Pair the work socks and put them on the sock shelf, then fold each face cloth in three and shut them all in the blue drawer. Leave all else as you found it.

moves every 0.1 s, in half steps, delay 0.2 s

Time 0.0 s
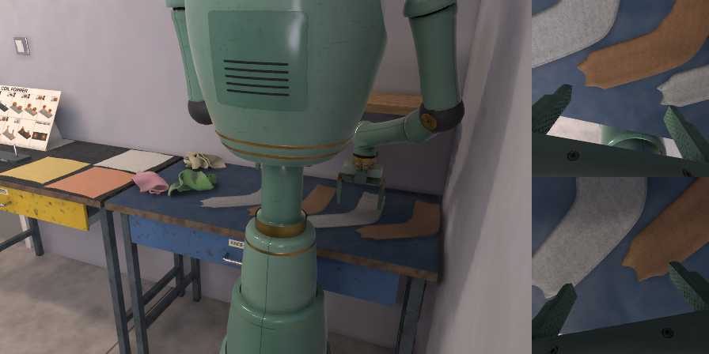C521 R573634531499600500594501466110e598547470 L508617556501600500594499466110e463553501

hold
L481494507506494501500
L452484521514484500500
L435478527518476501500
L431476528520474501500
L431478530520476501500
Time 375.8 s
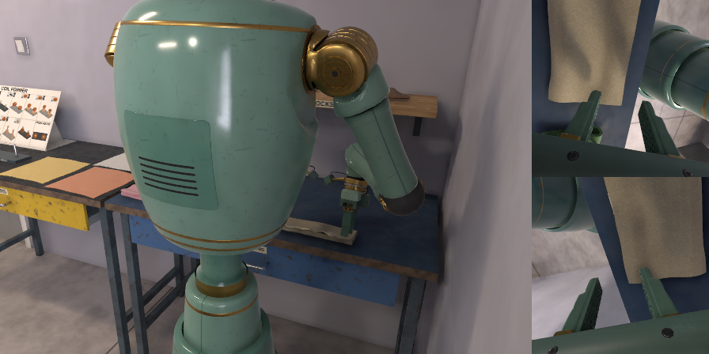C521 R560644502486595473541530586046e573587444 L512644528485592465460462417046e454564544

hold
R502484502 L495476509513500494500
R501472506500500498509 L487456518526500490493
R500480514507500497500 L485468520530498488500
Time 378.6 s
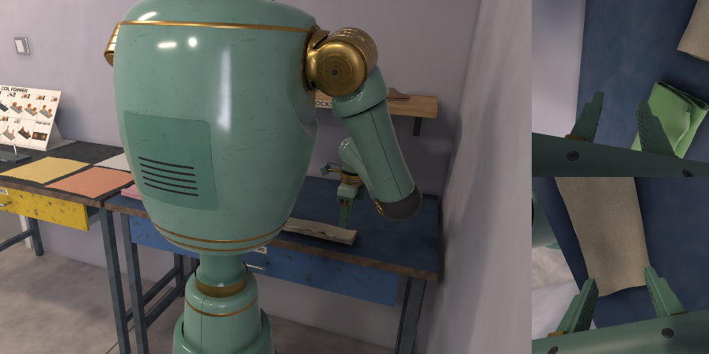C521 R561641515496600502541500591055e571588442 L499629550531556577477583449039e430568547

hold
R498500498
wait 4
R502498502 B499500500
R501498504 B497500500
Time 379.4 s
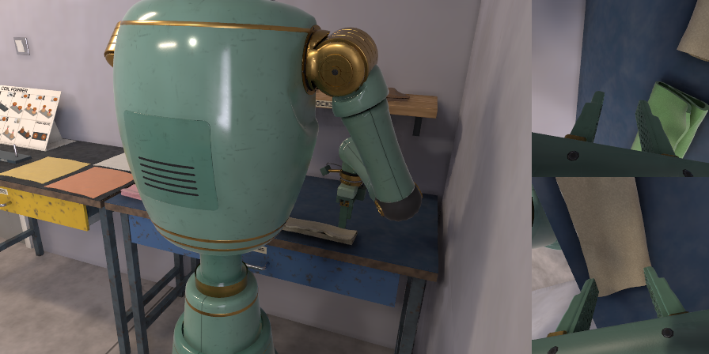C521 R560641514496600502541500591055e571588442 L499629550531556577477583449039e431568547

R501500506 B496499500
R503500507 B495499501
R507498509 B494500501
R506498513 B493500501
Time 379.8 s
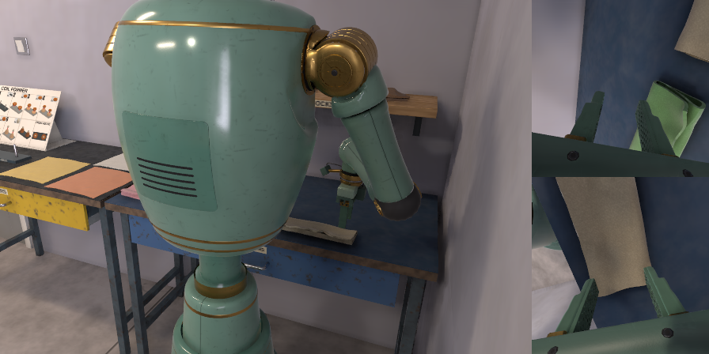C521 R560641514496600501541500591055e571588442 L499629549531556577477583449039e430568546

R506500515500502500500 B492499501
R508500515 B490499501
R510498518 B489499501
R507498519 B489499501
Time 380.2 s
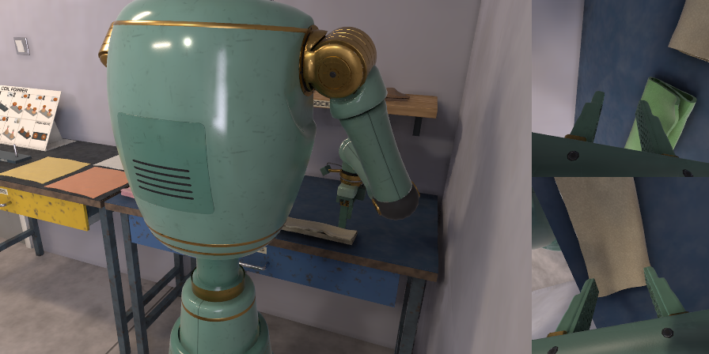C521 R561641515496600501541501591055e570588442 L497629546531556577477583449039e429568543

R507498521 B488499501
R509500523 B487499502
R513498524 B486499502
R513498524 B485499501
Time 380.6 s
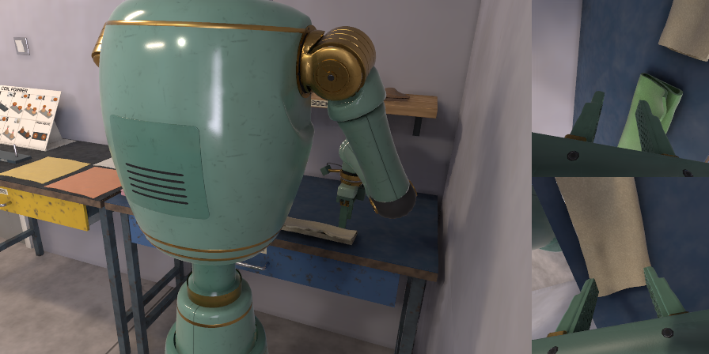C521 R560641515495600501541501591055e568587442 L495629541531556577477583449039e427568538

R510498526 B485499501
R510500526500502500500 B484499502
R514500528 B484499502
R512498528 B484499502
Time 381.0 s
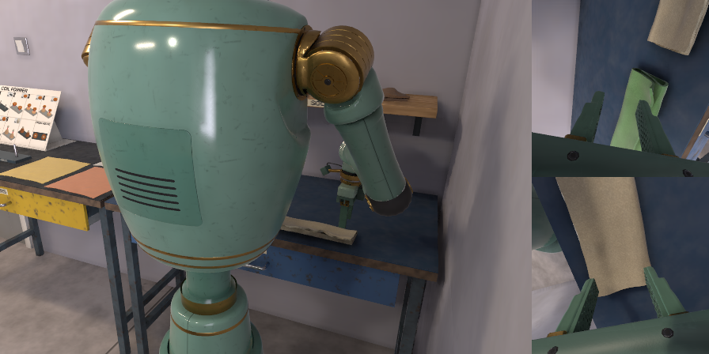C521 R560641515495600501541501591055e566586442 L492629534530556577477583449039e424568532

R512498528 B483498502
R514498528 B483498502
R512498526 B484499502
R512498528 B484499502
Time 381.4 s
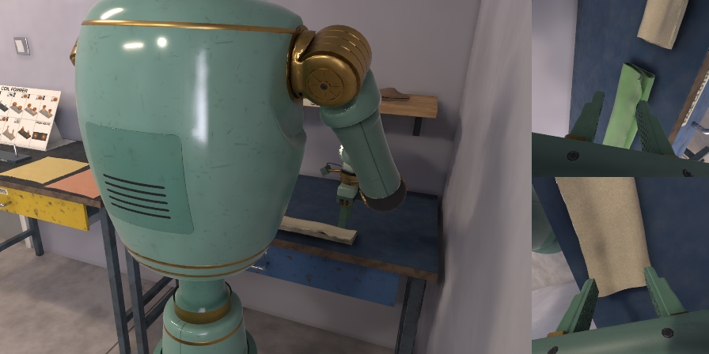C521 R561641514495600501541501591055e563583442 L489629528530556577478583448039e421568524

R512498528502502498500 B484499502
R512498526 B484499501
R512500526 B484499501
R512498526 B485499502
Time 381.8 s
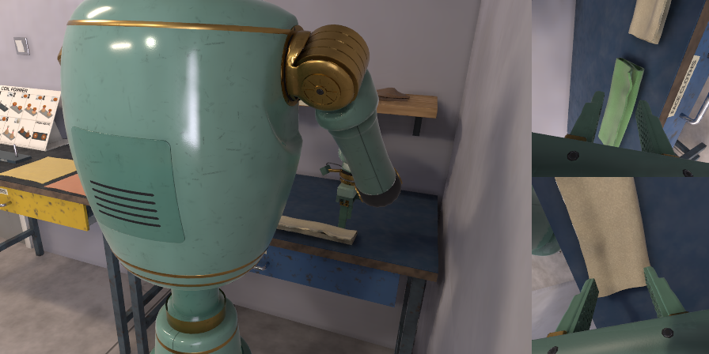C521 R560641515496600501541500591055e560581442 L486629521529556577478583448039e418568517

R510498526 B486498502
R511500524500502500500 B486498501
R511500522 B487499501
R509498520 B488500502
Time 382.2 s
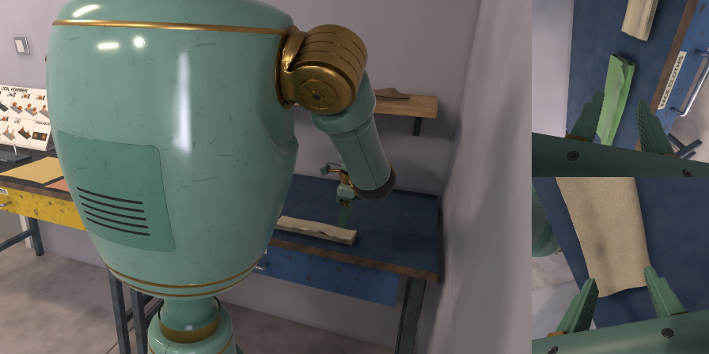C521 R560641515496600502541500591055e556577442 L484629515529556578478583448039e415568511

R507498519 B489499502
R508498517 B490499501
R508500515 B491499501
R506498513 B492499501
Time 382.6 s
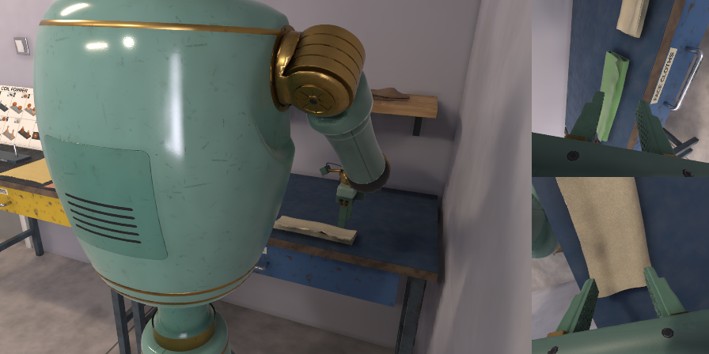C521 R560641514496600501541501591055e553573443 L481629510529556578478583448039e413568505

R504498513 B493500501
R505498511 B494500500
R503500508 B495500500
R503500505 B497500500
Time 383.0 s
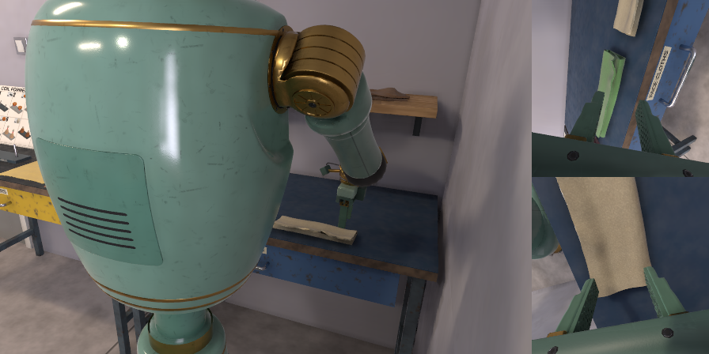C521 R560641514495600502541500591055e551570444 L480629507528556578478583448039e412568502

B498500500
R500498502
hold
hold
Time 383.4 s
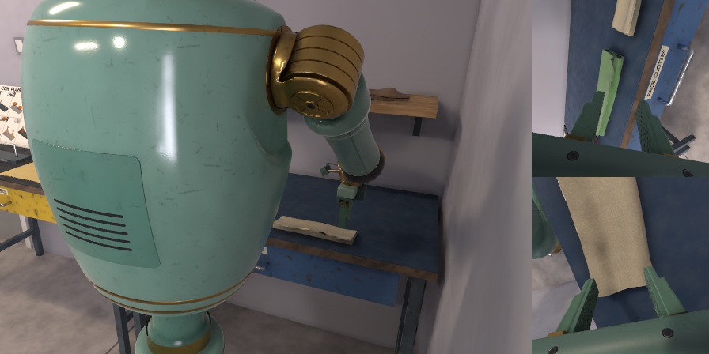C521 R560641514496600502541500591055e550569444 L480629506528556578478583448039e411568500

hold
R500498500 L500502498e493510495
L500506498e475532480
Re507518495 L498514500e462550470
R500498498e509528491 L498520500e462558466
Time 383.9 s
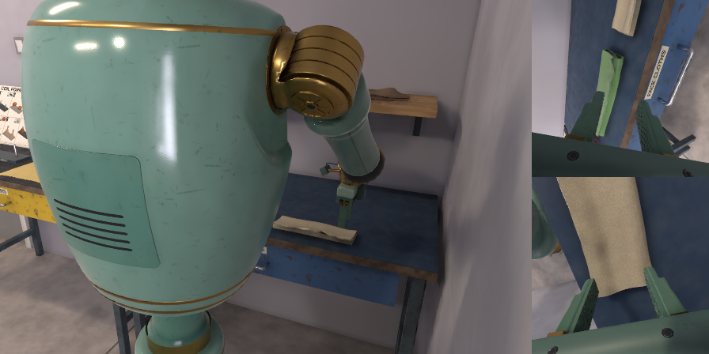C521 R560641514496600502541500591055e550569444 L480629506528556578478583448039e411569500

Re511534492 L500524500e466562467
R500498500e511538492 L500528498e469564465
Re511542494 L498534498e471568463
Re513544496 L498538500e475570464
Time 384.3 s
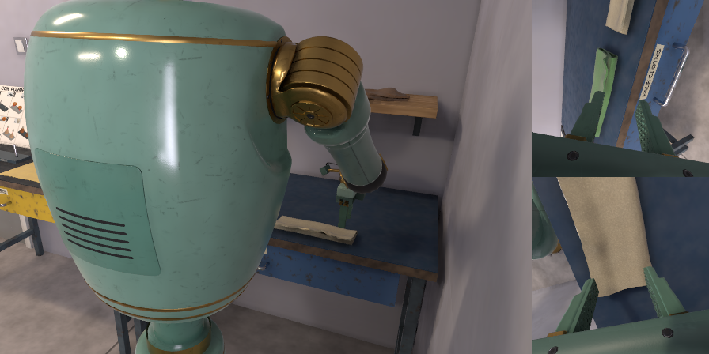C521 R560641514496600502541500591055e552575443 L480633506528557578478582448039e403581493

Re512546498 L500540500e479568465
Re510544499 L500538500e481566463
Re510542501 L500536498e483564463
Re510538501 L498534498e485560463
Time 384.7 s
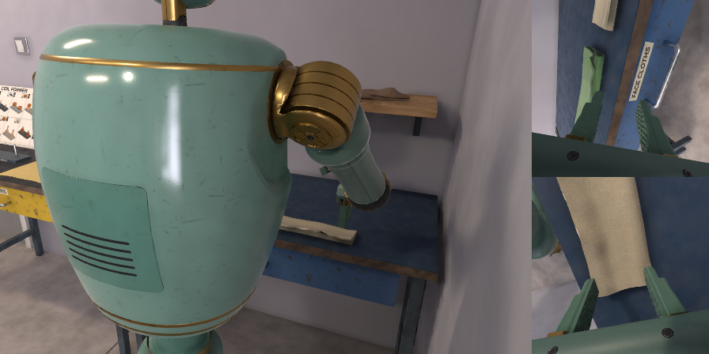C521 R560641514496600502541500591055e555584441 L480642506528557578478582448039e398596485

Re510534503 L500532498e487554462
R500500500e508528503 L500528500e489546462
Re506524503 L500522500e491540462
L500514498e494532461
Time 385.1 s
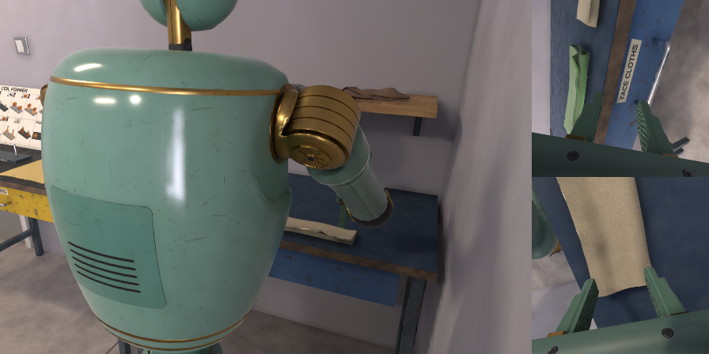C521 R560641514496600502541500591055e557593442 L479650506528557578478582448039e394610476

R500502498 L500508498e494524461
Le495514467
R498500500
hold
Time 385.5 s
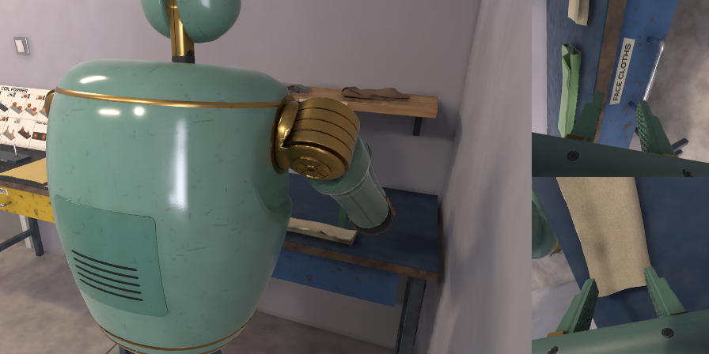C521 R560641514496600502541500591055e558597442 L480653506528556578478583448039e393617468

hold
hold
R500500498 L503526508502500500494
L506552517502500498500
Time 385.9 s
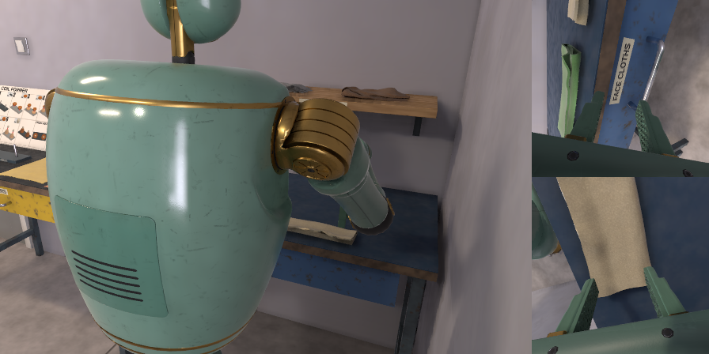C521 R560641514496600502541500591055e558597442 L480653506528556578478583448039e392617466

L510560518502500498500
L510562516502500498500
L510562516
L510558518
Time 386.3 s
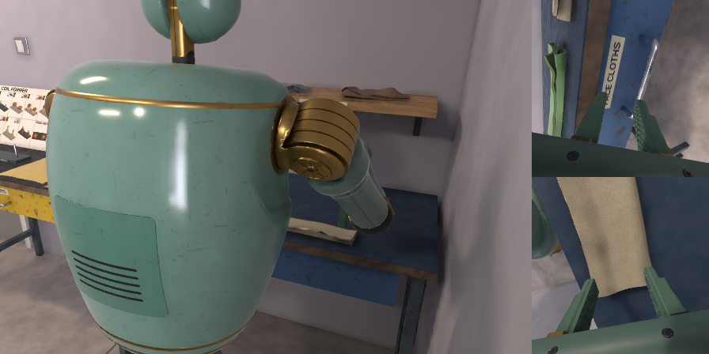C521 R560641514496600502541500591055e558597442 L481663509528555579479584449033e395618467

L507544521500500500500
L507528523
L507522523500502500500
L509520523e519494519
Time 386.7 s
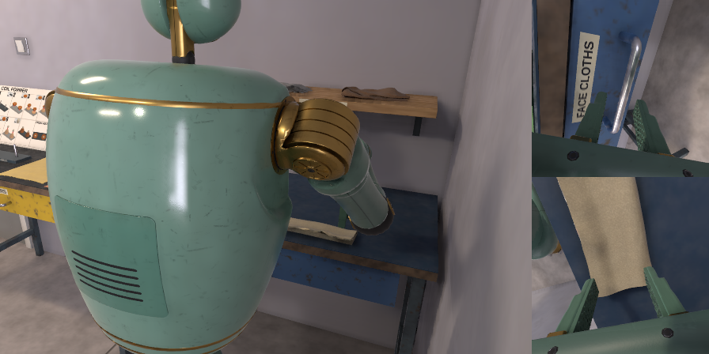C521 R560641514496600502541500591055e558597442 L483675513529554579480584450033e401618468

L509516522e520494517
L507512521e516498512
L507512519e515498510
L508510517
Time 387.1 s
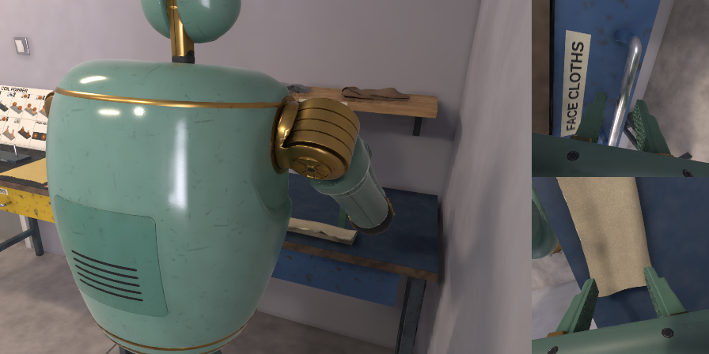C521 R560641514496600502541500591055e558597442 L485679518529553579479585451033e405617471

L505506509
hold
hold
hold
